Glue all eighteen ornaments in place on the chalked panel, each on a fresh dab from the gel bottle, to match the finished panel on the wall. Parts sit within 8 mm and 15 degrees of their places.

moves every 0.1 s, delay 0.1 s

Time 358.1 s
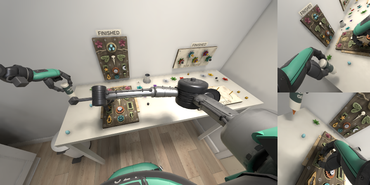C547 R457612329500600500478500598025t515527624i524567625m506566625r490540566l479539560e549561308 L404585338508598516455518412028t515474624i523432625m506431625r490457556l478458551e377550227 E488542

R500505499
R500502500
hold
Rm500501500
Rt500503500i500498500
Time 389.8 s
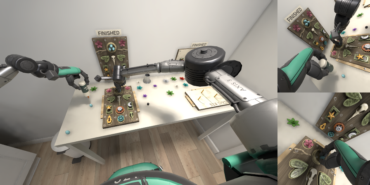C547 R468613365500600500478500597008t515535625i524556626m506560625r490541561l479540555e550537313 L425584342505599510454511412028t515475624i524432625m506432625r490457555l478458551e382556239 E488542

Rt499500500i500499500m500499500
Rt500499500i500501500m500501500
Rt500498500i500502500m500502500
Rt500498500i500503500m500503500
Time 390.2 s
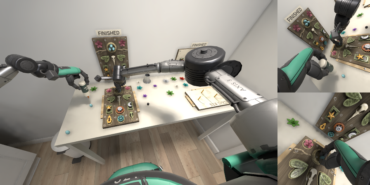C547 R468613365500600500478500597009t515534625i524556626m506561626r490541561l479540555e550537313 L425584342505599510454511412028t515475624i524432625m506432625r490457555l478458551e382556239 E488542

Rt500497500i500503500m500503500
Rt500497500i500503500
Rt500497500m500499500
Rt500497500
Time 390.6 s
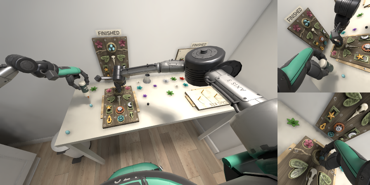C547 R468613365500600500478500597015t515531625i524560626m506564626r490541561l479540555e550537313 L425584342505599510454511412028t515475624i524432625m506432625r490457555l478458551e382556239 E488542

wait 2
Rt500501500
Rt500502500i499502500r500500502l500500502
hold
Rt500502500r500500502
R500496500r500500502l500500501 L497499499
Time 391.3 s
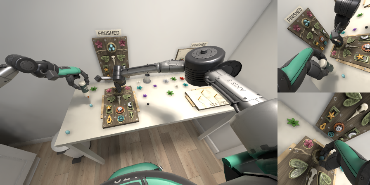C547 R468613365500600500478500597018t515529625i523562626m506563626r490541563l478540557e550537313 L425584342505599510454511412028t515475624i524432625m506432625r490457555l478458551e382556239 E488542

R500491499t501502500l500499501 L492499498
R493487494500499500500t500498500i500503500m500503500r500500502 L483500496
R481486487500498500500t500497500l500500501 L471499494
R470488479500497500500l501500501 L464499493
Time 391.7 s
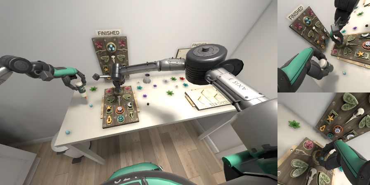C547 R465609363500600500477500597019t515530625i523564626m506564626r490540565l478539558e550536313 L419584341505599510454511412028t515475624i524432625m506432625r490457555l478458551e380555237 E488542

R463494474501496500500e473498497 L462500492
R460499472501495500500e470499495 L468500493
R460500472500495500500e469502493 L478499495
R461501472500496500500 L489499497
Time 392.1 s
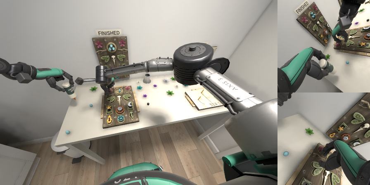C547 R450607352500600501471500596022t515528625i523566626m506565626r490541566l479539559e540535311 L405585338505599510454511412028t515475624i524432625m506432625r490457555l478458551e378553231 E488542

R460503472500496501500e470516490 L496499499
R461506474500495501500e473527488
R466510476500495500500e475530486
R474511481500496500500e480524487
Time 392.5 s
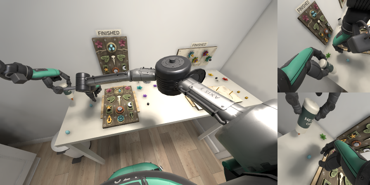C547 R432609341500600500464500593022t515528625i523566626m506565626r490541566l479539559e526542307 L403584337505599510454511412028t515475624i524432625m506432625r490457555l478458551e378552230 E488542

R483511488e487517490
R492507494501499501500e494509495
Re499504498
R500500500
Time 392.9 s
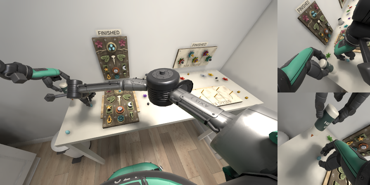C547 R426613336500600500461500592022t515528625i523566626m506565626r490541566l479539559e520549302 L403584337505599510454511412028t515475624i524432625m506432625r490457555l478458551e378552230 E488542

hold
hold
hold
hold
hold
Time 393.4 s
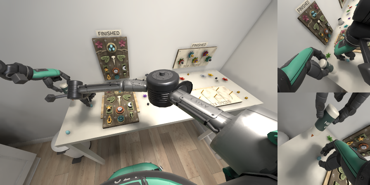C547 R426613336500600501461499592022t515528625i523566626m506565626r490541566l479539559e520550302 L403585337505599510454511412028t515475624i524432625m506432625r490457555l478458551e378552230 E488542

R499501500
R498503500e497505498
R498505500e498508497
R499506500e499509497
R500505500
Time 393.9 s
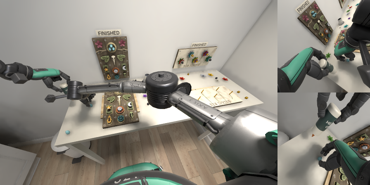C547 R425614336500600500461500592022t515528625i523566626m506565626r490541566l479539559e519552301 L403584337505599510454511412028t515475624i524432625m506432625r490457555l478458551e378552230 E488542

R501505500
R500505500
R500505500
R500505500
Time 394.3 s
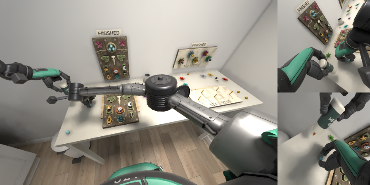C547 R425617336500600500461499592022t515528625i523566626m506565626r490541566l479539559e519554300 L403584337505599510454511412028t515475624i524432625m506432625r490457555l478458551e378552230 E488542

R500505500e500507498
R500506499e500508497
R501506499e500507497
R500504500e500507497
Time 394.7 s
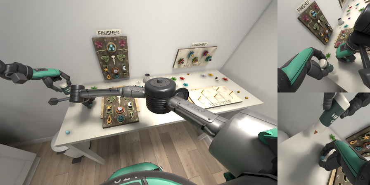C547 R425619336500600500461500592022t515528625i523566626m506565626r490541566l479539559e519556299 L403584337505599510454511412028t515475624i524432625m506432625r490457555l478458551e378552230 E488542

R500505500
R500505500
R500500500m500501500 L500499500
hold
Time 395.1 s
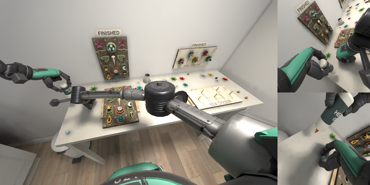C547 R425621336500600501461499592022t515528625i523565626m506565625r490541566l479539559e518558299 L403584337505599510454511412028t515475624i524432625m506432625r490457555l478458551e378552230 E488542

R500500500
hold
hold
hold
R500497499
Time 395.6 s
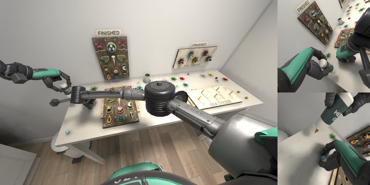C547 R425621336500600501461499592023t515528625i523566626m506566625r490541566l479539559e519558299 L403584337505599510454511412028t515475624i524432625m506432625r490457555l478458551e378552230 E488542

R500495499t500504500i500496500m500497500
R500496500t500506500i500494500m500495500
Rt500506500i500494500m500495500
Rt500506500i500494500m500494500
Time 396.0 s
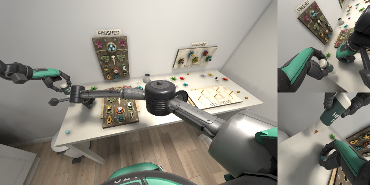C547 R425620336500600501461499592013t515533625i523560626m506562626r490541566l479539559e519558299 L403584337505599510454511412028t515475624i524432625m506432625r490457555l478458551e378552230 E488542

Rt500506500i500494500m500494500
Rt500500499i500493499m500500499
Rt500503499m500497499
Rt500508498i500498499m500495498r500500499l500500499
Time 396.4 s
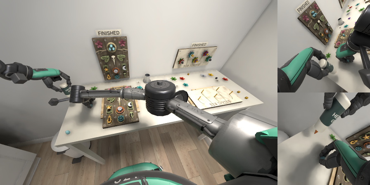C547 R425620336500600501461499592008t515534625i524554626m506561626r490541566l479539559e519558299 L403584337505599510454511412028t515475624i524432625m506432625r490457555l478458551e378552230 E488542

Ri500500499r500500497l500500498
Ri500501500l500500497
Rr500500497
hold
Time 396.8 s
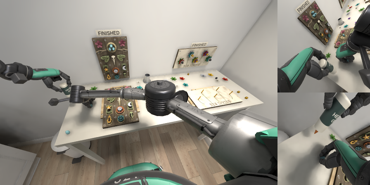C547 R425620336500600501461499592007t515535625i524554625m507560626r490540563l479539557e519558299 L403584337505599510454511412028t515475624i524432625m506432625r490457555l478458551e378552230 E488542

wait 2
Rt500503499m500497499
Rt500501500m500499500
Rt500499500i500501500m500501500
Rt500498500i500502500m500502500
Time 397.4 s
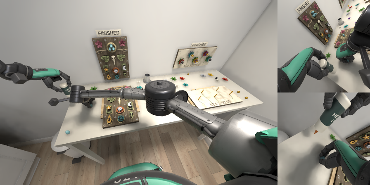C547 R425620336500600501461499592008t515534625i524554625m507561627r490540562l479539556e519558299 L403584337505599510454511412028t515475624i524432625m506432625r490457555l478458551e378552230 E488542

Rt500498500i500503500m500503500
Rt500497500i500504500m500503500
Rt500496499i500507500m500503499r500500502l500500501
Rt500497499m500500499l500500502
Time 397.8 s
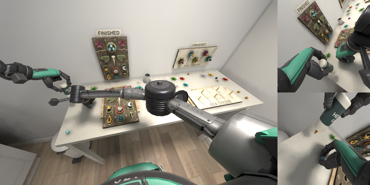C547 R425620336500600501461499592014t515531625i524558625m507564626r490540562l479539556e519558299 L403584337505599510454511412028t515475624i524432625m506432625r490457555l478458551e378552230 E488542

Rt500499499r500500502
Rr500500502l500500502
R501499500r500500502
R503499501
R504500501l500500501
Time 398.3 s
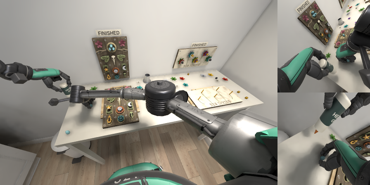C547 R425620336500600501461499592018t515530624i524563625m507564626r490540565l478539559e519558299 L403584337505599510454511412028t515475624i524432625m506432625r490457555l478458551e378552230 E488542

R502500501
hold
hold
Rt500502500i500498500m500497500
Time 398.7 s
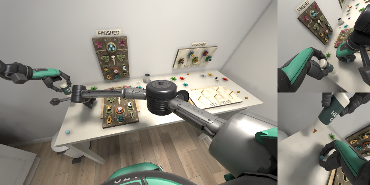C547 R426620337500600501461499592018t515530624i524563625m507564626r490540566l478539560e520558299 L403584337505599510454511412028t515475624i524432625m506432625r490457555l478458551e378552230 E488542

Rt500504500i500496500m500494500
Ri500496500
Rt500504500i500495500m500494499
Rt499499500i500495500m500499499
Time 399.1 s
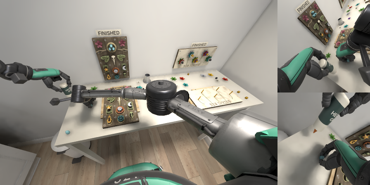C547 R426620337500600501461499592010t516533624i524559625m507558626r490540566l478539560e520558299 L403584337505599510454511412028t515475624i524432625m506432625r490457555l478458551e378552230 E488542

Ri500497500
Rt500505499i499499499m499498499r500500499l501500499
Rm499497499r500500497l501500498
Rt501506499l500500497
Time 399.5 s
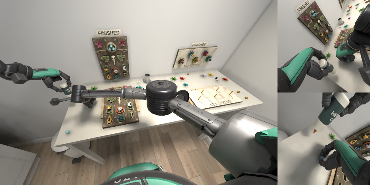C547 R426620337500600501461499592010t515533624i524557625m506558625r490540565l479539559e520558299 L403584337505599510454511412028t515475624i524432625m506432625r490457555l478458551e378552230 E488542

Rr500500497
Rl500501498
Rr499501498
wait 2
R501492500
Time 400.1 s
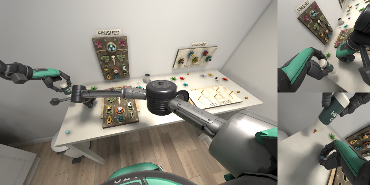C547 R426620337500600501461499592009t515533624i523558625m506558625r490541561l479540556e520558299 L403584337505599510454511412028t515475624i524432625m506432625r490457555l478458551e378552230 E488542

R502483501
R511475507500499500500
R522471515499497500500
R535479525499495500500e537490519
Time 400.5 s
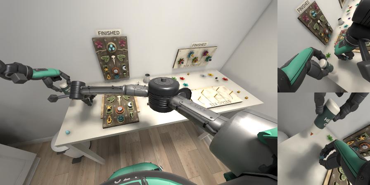C547 R428613338500600501461499592009t515533624i523558625m506558625r490541561l478540555e523556302 L403584337505599510454511412028t515475624i524432625m506432625r490457555l478458551e378552230 E488542

R542489530500494500500e543493517
R546496532500494500500e545497513
R545498532499494500500e543498509
R543500531499494500500e539498506
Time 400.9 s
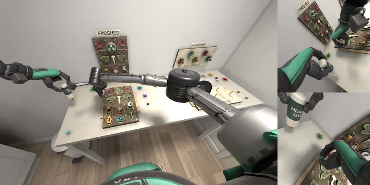C547 R445607350500600500453500588009t515533624i523558625m506558625r490541561l478540555e540553309 L403584337505599510454511412028t515475624i524432625m506432625r490457555l478458551e378552230 E488542

R539500528500494500500e534498503
R530499521500496500500 Lt502492499i499505499m500505499
R519499513499498500500
R509500506
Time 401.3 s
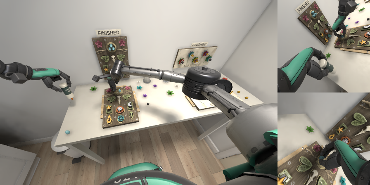C547 R461607362500600500446500584009t515533624i523558625m506558625r490541561l478540555e555552311 L403584337505599510454511412028t515475624i524432625m506432625r490457555l478458551e378552230 E488542

hold
hold
Lt500491498
hold
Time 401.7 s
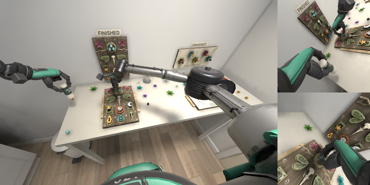C547 R464607364500600499446501584009t515533624i523558625m506558625r490541561l478540555e556552311 L403584337505599510454511412028t516475625i524433625m506433625r490457555l478458551e378552230 E488542

hold
R499501499
R498503499
R498504499
R499505500
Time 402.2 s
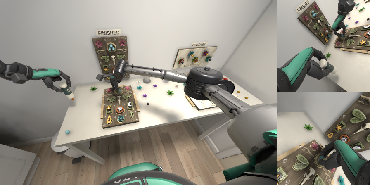C547 R463608364500600499446501584009t515533624i523558625m506558625r490541561l478540555e556552311 L403584337505599510454511412028t516475625i524433625m506433625r490457555l478458551e378552230 E488542

R500505500
R501505500
R501505500 Lt499491498
R500505500
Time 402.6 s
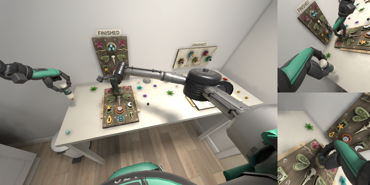C547 R463610364500600499446501584009t515533624i523558625m506558625r490541561l478540555e555553311 L403584337505599510454511412028t516475625i524433625m506433625r490457555l478458551e378552230 E488542

R500505500
R500506499t499504499
R500506499
R500505500
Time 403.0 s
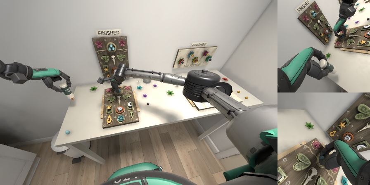C547 R463613364500600499446501584009t515533624i523558625m506558625r490541561l478540555e555554310 L403584337505599510454511412028t515475624i524433625m506432625r490457555l478458551e378552230 E488542

R500500500
hold
R500500500
hold
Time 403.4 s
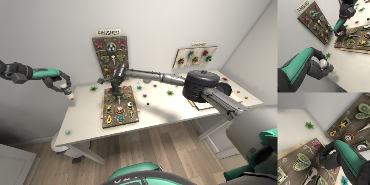C547 R463613364500600499446501584009t514533624i523558625m506558625r490541561l478540555e555555310 L403584337505599510454511412028t515475624i524433625m506432625r490457555l478458551e378552230 E488542

hold
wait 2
Rt500501500i500499500m500499500
Rt500499500i500501500m500501500
Rm500501500
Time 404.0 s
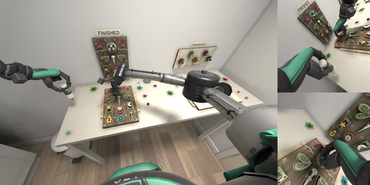C547 R463613364500600499446501584009t514533625i523558625m506558625r490541561l478540555e555555310 L403584337505599510454511412028t515475624i524433625m506432625r490457555l478458551e378552230 E488542

Rt500498500i500502500m500502500
Rt500498500i500502500m500502500
Rt500498500i500502500
Rt500498500i500502500
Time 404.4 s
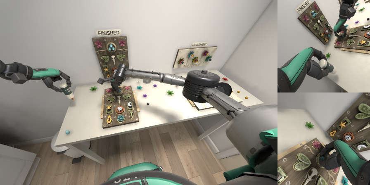C547 R463613364500600499446501584013t514531624i523559625m506560625r490541561l478540555e555555310 L403584337505599510454511412028t515475624i524433625m506432625r490457555l478458551e378552230 E488542

Ri500502500
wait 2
R500492499501499500500
R497485495501498500500t500497500i500505501m500504500
R487484482500494500500t501498500m500505500r500500502l500500502
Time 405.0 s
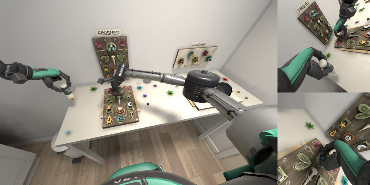C547 R463612363500600500445500584016t514530624i523561625m506561625r490541561l478540555e555554310 L403584337505599510454511412028t515475624i524433625m506432625r490457555l478458551e378552230 E488542

R476488468500489500500r500499503l500499503
R469493460500486500500r500499503
R467498456500484500500r500500502l501499502e486500500
R467500455500484501500r500500502e484500499
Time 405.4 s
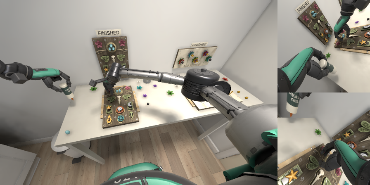C547 R454607352500600500434500575022t515528624i523566626m506566625r490540564l478540558e553553311 L403584337505599510454511412028t515475624i524433625m506432625r490457555l478458551e378552230 E488542

R467499455500484501500e482501498
R467499455500484500500
R467500455500484500500
R467500455499484500500
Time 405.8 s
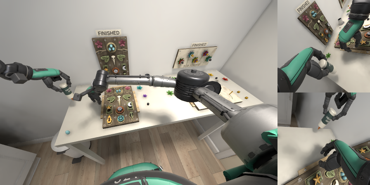C547 R438607329500600501416500554023t515528624i523566626m506566625r490540566l479539559e542554309 L403584337505599510454511412028t515475624i524433625m506432625r490457555l478458551e378552230 E488542

R467500455499484500500
R467501455500484501500e472500492
R467502456500484501500
R469506458500485501500
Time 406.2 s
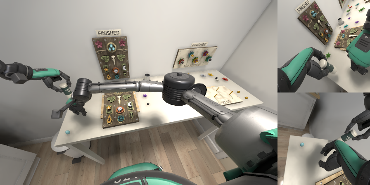C547 R425608312500600500406500535023t515528624i523566626m506566625r490540566l479539559e533555306 L403584337505599510454511412028t515475624i524433625m506432625r490457555l478458551e378552230 E488542

R472511462500486501500
R480511473500489501500
R489510485500493500500
R495506493
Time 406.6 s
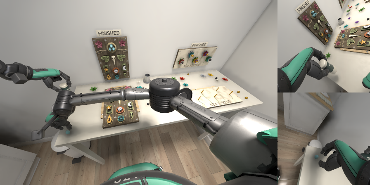C547 R413612296500600500401500515023t515528624i523566626m506566625r490540566l479539559e522557301 L403585337505599510454511412028t515475624i524433625m506432625r490457555l478458551e378552230 E488542

hold
hold
hold
hold
R501500501
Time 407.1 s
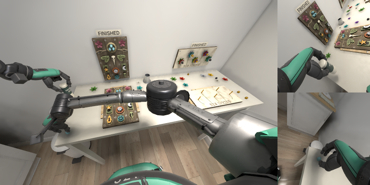C547 R412613294500600500401500512023t515528624i523566626m506566625r490540566l479539559e520558300 L403584337505599510454511412028t515475624i524433625m506432625r490457555l478458551e378552230 E488542

R500502502
R500504502
R500505501
R500506500
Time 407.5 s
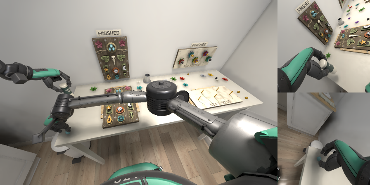C547 R412614295500600500401500512023t515528624i523566626m506566625r490540566l479539559e520558299 L403585337505599510454511412028t515475624i524433625m506432625r490457555l478458551e378552230 E488542

R500506500
R500505500
R500505500
R501505500
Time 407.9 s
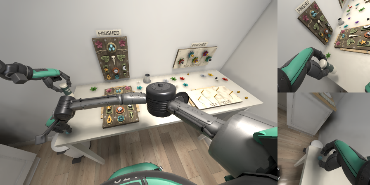C547 R412617295500600500401500512023t515528624i523566626m506566625r490540566l479539559e520559299 L403584337505599510454511412028t515475624i524433625m506432625r490457555l478458551e378552230 E488542

R501505500
R500505500
R500505499
R500505500e501509497
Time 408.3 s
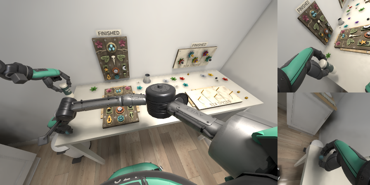C547 R412620295500600500401500512023t515528624i523566626m506566625r490540566l479539559e520561298 L403584337505599510454511412028t515475624i524433625m506432625r490457555l478458551e378552230 E488542

R500505500e501511496
R500505500
R500505500
R501499500
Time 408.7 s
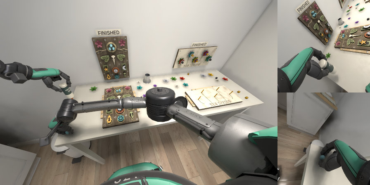C547 R411621295500600500401500512023t515527624i523565626m506566625r490540566l479539559e520563297 L403584337505599510454511412028t515475624i524433625m506432625r490457555l478458551e378552230 E488542

Ri501501500
hold
hold
hold
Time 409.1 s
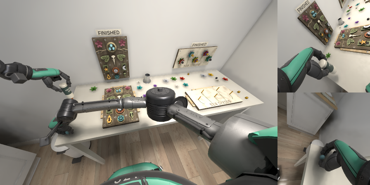C547 R412621295500600500401500513023t515528624i524566626m506566625r490540566l479539559e520563297 L403584337505599510454511412028t515475624i524433625m506432625r490457555l478458551e378552230 E488542

hold
R500497500
R500496500t500503500i500496500m500498500
R500496500t500505500i500494500m500495500
R500498500t500505500i500494500
Rt500504500i499494500m500495500
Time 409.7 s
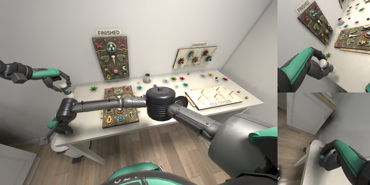C547 R412620295500600500401500513018t515530624i524563626m506563625r490540566l479539559e520563297 L403584337505599510454511412028t515475624i524433625m506432625r490457555l478458551e378552230 E488542

Rt500504500i499494500m500495500
Rt500502500m500495500
Rt500499500i500499499m500495500
Rt501505499i500496499m500499500
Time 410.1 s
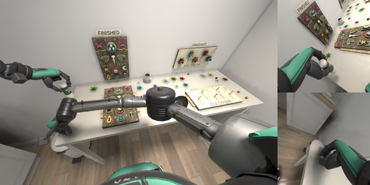C547 R412620295500600500401500513009t515533625i524557626m506557626r490540566l479539559e520563297 L403584337505599510454511412028t515475624i524433625m506432625r490457555l478458551e378552230 E488542

Rt501507498m500500499r500500498l500500498
Rt501508498i499496499m500500499r500500497
Rr500500497l500500497
Rm500498499r500501498
